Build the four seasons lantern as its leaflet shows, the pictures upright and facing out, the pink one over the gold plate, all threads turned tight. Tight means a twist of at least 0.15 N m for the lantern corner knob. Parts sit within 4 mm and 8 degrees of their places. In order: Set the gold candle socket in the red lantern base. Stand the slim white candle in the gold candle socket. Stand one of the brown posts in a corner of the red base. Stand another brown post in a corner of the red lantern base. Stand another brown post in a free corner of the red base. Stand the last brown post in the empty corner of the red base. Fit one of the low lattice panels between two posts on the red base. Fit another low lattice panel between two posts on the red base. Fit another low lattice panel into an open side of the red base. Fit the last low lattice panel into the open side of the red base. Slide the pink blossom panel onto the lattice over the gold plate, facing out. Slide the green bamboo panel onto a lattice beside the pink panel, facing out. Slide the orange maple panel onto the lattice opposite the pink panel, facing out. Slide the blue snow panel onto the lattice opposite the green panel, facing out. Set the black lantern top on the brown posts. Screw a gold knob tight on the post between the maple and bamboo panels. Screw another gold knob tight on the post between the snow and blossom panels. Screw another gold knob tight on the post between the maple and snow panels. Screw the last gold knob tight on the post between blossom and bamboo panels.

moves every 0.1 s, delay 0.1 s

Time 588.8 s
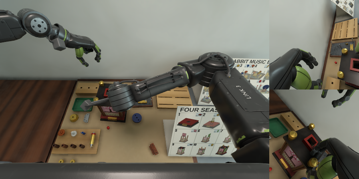C555 R480614318500600499463501593037t514521624i524572625m506573625r490540563l478539558e561562318 L451587355502600500424501436037t515479624i524427626m506428625r490459566l479461560e383524284 E500555

R501498499500448500500r500500502
R500498499500451500500l500500501
R500498499500457501500r500501501
R501499499499460501500r500501501
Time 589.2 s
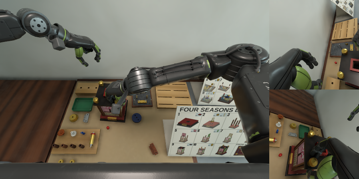C555 R479614318501600499411501545037t514521624i524573625m506573625r490540565l479539559e576554316 L450587355502600500424501436037t515479624i524427626m506428625r490459566l479461560e383524284 E500555

R501498500499463501500
R501498500500465501500
R500498500501465501500e493515501
R500499499500461500500e487538500
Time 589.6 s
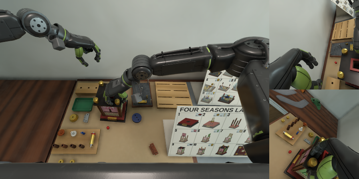C555 R479614318501600500401501486037t514521624i524573625m506573625r490540566l479539560e577552316 L450587355502600500424501436037t515479624i524427626m506428625r490459566l479461560e383524284 E500555

R501500498500456500500e479542500
R502500498500453500500
R501498499500451500500t501502500i500498500m500498500
R500499499500448500500t501503500m500499500
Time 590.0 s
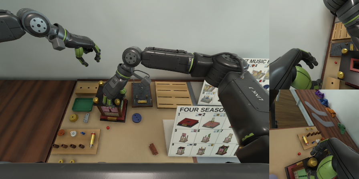C555 R479613318501600499432500427036t515521624i524572625m506572625r490540566l479539560e565563317 L450587354502600500424501436037t515479624i524427626m506428625r490459566l479461560e383524284 E500555

R500499499500448500500t501500500
R501499499500463500500t500502500i500498500m500499500
R502499499501484500500t500500501i500499500
Rt500502500i500498500
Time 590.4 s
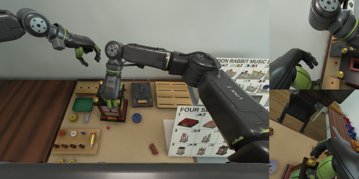C555 R479613318500600499477499403033t515523624i524570625m506571625r490540566l479539560e551563317 L451587354502600500424501435037t515479624i524427626m506428625r490459566l479461560e384524284 E500555

Rt500501500i500501500
hold
Rt500499500
Rt500504500i500495500m500496500
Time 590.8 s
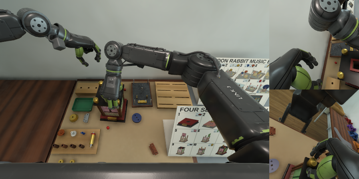C555 R479613318500600500477500403032t515524624i524570625m506571625r490540566l479539560e551563318 L451587354502600500424501436037t515479624i524427626m506428625r490459566l479461560e383524284 E500555

hold
R501498499t500504500i500495500m500496500
Rt500504500i500495500m500496500
Rt500504500i500495500m500496500
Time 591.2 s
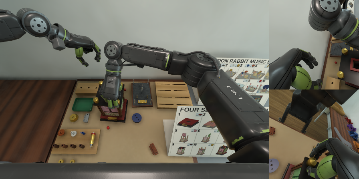C555 R479613318501600500477500403023t515527624i524565626m506566625r490540566l479539560e551563318 L451587354502600500424501436037t515479624i524427626m506428625r490459566l479461560e383524284 E500555

R501499499500501500500t500499500i500499500m500496501
Rm500496501
R501499499500501500500m500495500
R501499499500507500500t500505499i500496499m500499499e504497501
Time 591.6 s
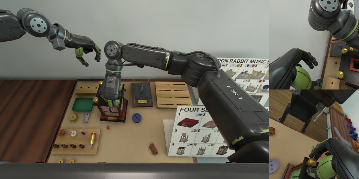C555 R479613318501600500476500403022t515526625i524564626m506562626r490540566l479539560e551563318 L451587354502600500424501436037t515479624i524427626m506428625r490459566l479461560e383524284 E500555

R501500499500525500500t500511498i499494499m500498498r500500498l500500498
R502499499500541501500t500510498i499496499r500500497l501500497
R502499499500549501500t501509498i499496499r500500497e545503496
R502499498500549501500i499495498m500496498r500500497l501501497
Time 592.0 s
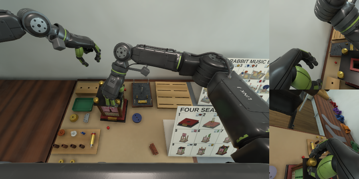C555 R480614318501600500438500421019t514529624i524562626m507562625r490540563l479539557e560563317 L451587354502600500424501436037t515479624i524427626m506428625r490459566l479461560e383524284 E500555

R501499498500547501500t503510498i499494498r500500497
R500499498500546501500t503511497m499495498r500500497l500500498e528486496
R500499498500543500500t504512497i499494498r500500497l500500498
R500499498500540500500l500500498e513495497
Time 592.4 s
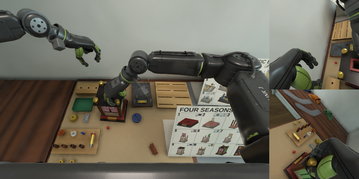C555 R479614318501600500401501486018t514529624i524562625m506562625r490540560l479540554e577558315 L450587354502600500424501436037t515479624i524427626m506428625r490459566l479461560e383524284 E500555

R501499498500538501500r500501497l500501498
R501499498500539501500
R501499498500540500500
R500499499500544500500i499493498r499501499l500501499
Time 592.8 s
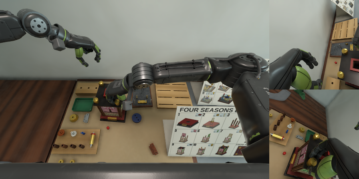C555 R479614318500600500409500542018t514529624i524562625m506562625r490541557l478541552e579562314 L450587354502600500424501436037t515479624i524427626m506428625r490459566l479461560e383524284 E500555

R500499499500548500500
R500499499500551500500
R500499499500551500500t505511497r500502499
R500499499500551500500e451516501
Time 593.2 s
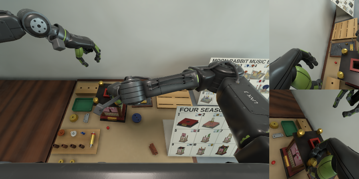C555 R479614318499600499459500591017t513529624i524561625m506562625r490542556l478542551e565570315 L450587354502600500424501436037t515479624i524427626m506428625r490459566l479461560e383524284 E500555

R500499499500548499500t505509498i499495499m500496499r500501500e452503502
R500499499500532499500t502504500i499498500m500499500r500499500e467493503
Rt500499500i500502500m500501500e485489503
R503499499t499497500i500505500m500502499r500499500e497490503
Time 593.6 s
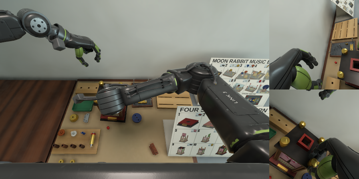C555 R479614318499600500504500600019t513528625i524561625m506564626r490542556l478542551e553569316 L451587355502600500424501436037t515479624i524427626m506428625r490459566l479461560e384524284 E500555

Rt500496499i500506500m500504499e499489503
Rt501492500i500510500m500509500r500498503l500500502
R500499499500497500500t501495500m500507500r500499506l500500503
R500499499500482500500t501497500l500499503
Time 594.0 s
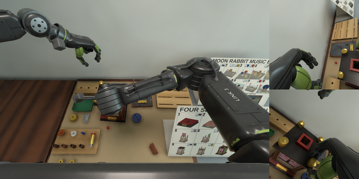C555 R479614318499600500502500600035t514521624i524571625m506571625r490540559l478542553e553566317 L451587355502600500424501436037t515479624i524427626m506428625r490459566l479461560e383524284 E500555

R501499499500464499500t501500500r500500503l501498505
R503499499501455500500r500500502
R502498499500454500500t501502500i500498500m501498500r500500504l501499504
R502498499500454500500t501505500m500499500r500500503
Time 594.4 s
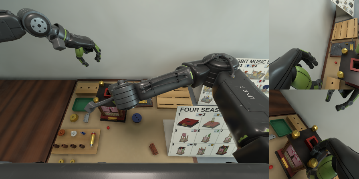C555 R479614318500600500454500589036t515521624i524572625m506572625r490540563l479540558e564563317 L451587355502600500424501436037t515479624i524427626m506428625r490459566l479461560e383524284 E500555

R501498499500455501500t500502500m500499500r500500502
R500498499500470501500t500503500i500499500m500499500
Rt500499500
hold
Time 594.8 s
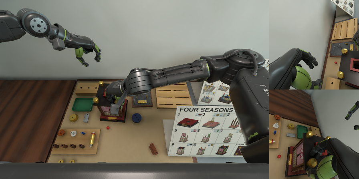C555 R479614318500600500416500554031t515525624i524570625m506571625r490540566l479539560e576558316 L450587355502600500424501436037t515479624i524427626m506428625r490459566l479461560e383524284 E500555

R501499499500500501500
hold
hold
R502499500t500502500i500498500m500498500
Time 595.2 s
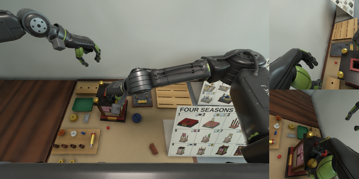C555 R479614318499600500416499554032t515523624i524570625m506570625r490540566l479539560e577558315 L451587355502600500424501436037t515479624i524427626m506428625r490459566l479461560e383524284 E500555

R503499500500500499500t500505499
Rt500504500i500496500m500497500
R501499499t500503500i500496500m500496500
Ri500496500
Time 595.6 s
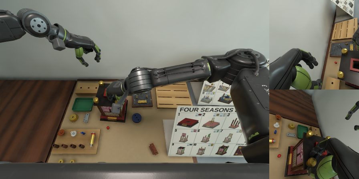C555 R480614319500600499416500554024t515527624i524566625m506567625r490540566l479539560e577558315 L451587355502600500424501436037t515479624i524427626m506428625r490459566l479461560e383524284 E500555

Rt500498500i500496500m500496500
Ri500496500m500496500
Ri500498500m500496500
Ri500501500m500496500
Rt501506499i499497499m500498499
Rt501516496i498492497m500494497r500500498l500500498
R501499498500502500500t501516496i499491498r500500497
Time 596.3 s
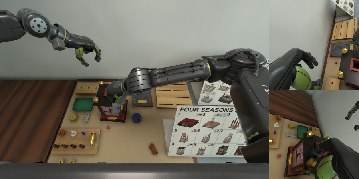C555 R480614319500600499416500554020t515527624i524563625m506562625r490540566l479539559e577558315 L451587354502600500424501436037t515479624i524427626m506428625r490459566l479461560e383524284 E500555

R501499499500510500500t501516496i499491498m499492497r500500497l501500497
R501498499500518500500t502517495i499490497m499492496r500500497
R501499499500522500500t503518495i498489497m499490496r500500497l501501498
R501499499501522500500m500490496r500500497l500500498
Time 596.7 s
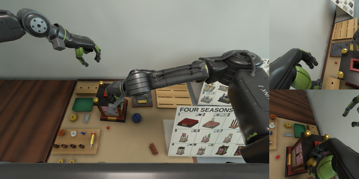C555 R480614318500600499424501565018t513529624i524561625m506561625r490540562l479539557e575559316 L451587354502600500424501436037t515479624i524427626m506428625r490459566l479461560e383524284 E500555

R501498499501522500500t506520494m500490496r500500497l500500498e483504503
R501499499500522500500t507523493i497488496m500489496l500500498
R501499499500523500500t508525491i497487495m500487494r500501497l500501498
R502499499500522500500t509526491i497486495m499486494l500501498
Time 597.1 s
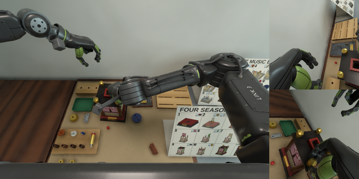C555 R480614318499600499452500588017t511529624i524560625m506561625r490540559l479540553e566563317 L451587355502600500424501436037t515479624i524427626m506428625r490459566l479461560e383524284 E500555

R502499499500514500500l500501498
Rt511526491r499501499
hold
hold
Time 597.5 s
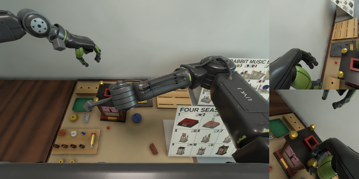C555 R480614318499600500467500594016t510530624i525560625m505561625r490542556l478541551e563565317 L451587355502600500424501436037t515479624i524427626m506428625r490459566l479461560e383524284 E500555

Rt506514496i498493497m500493497
R501499500500500499500t499500500i500499500m500499500r501500500
R501499500500499499500t500498500i500502500m500502500
Rt500496500i500504500m500504500
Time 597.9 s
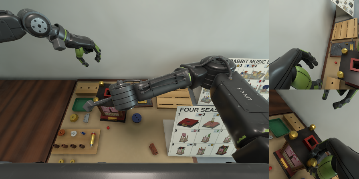C555 R480614319500600500467500594018t510528624i525561626m505561625r490542556l478541551e563565317 L451587355502600500424501436037t515479624i524427626m506428625r490459566l479461560e383524284 E500555

Rt502492500i500511500m500510500r500499502l500499501
R501499498500499500500t504493500i499511499m501509500r500497503l501498503
Rt504497501i499506500r499499506l500499505
R501499499500495500500t503501500l500499504
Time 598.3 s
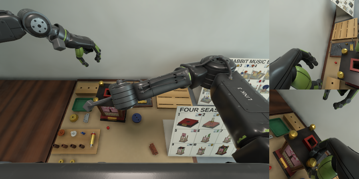C555 R480614319500600499466501594034t512521624i525570625m505570625r491540558l478540553e563565317 L451587355502600500424501436037t515479624i524427626m506428625r490459566l479461560e383524284 E500555

R501499499500479500500r500500503e520490500
R501499499500461500500t501501500r500500502l501500502
R501498498500452501500r500500502
R501498499500453501500r500500502l501500502e529481496
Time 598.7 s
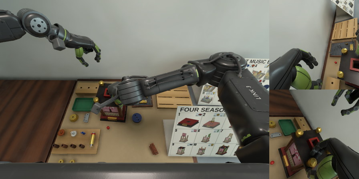C555 R480614319501600499433501574035t515522624i524572626m506572625r490540563l479539557e574559316 L451587355502600500424501436037t515479624i524427626m506428625r490459566l479461560e383524284 E500555

R501498500501470501500r500500502l500500502
R500497500501489501500
R500499498500498501500
hold
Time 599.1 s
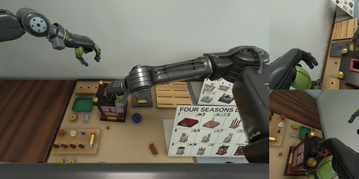C555 R479613319500600500411500546035t515522624i524572626m506572625r490540566l479539559e577555316 L450586354502600500424501436037t515479624i524427626m506428625r490459566l479461560e383524284 E500555

hold
hold
hold
hold
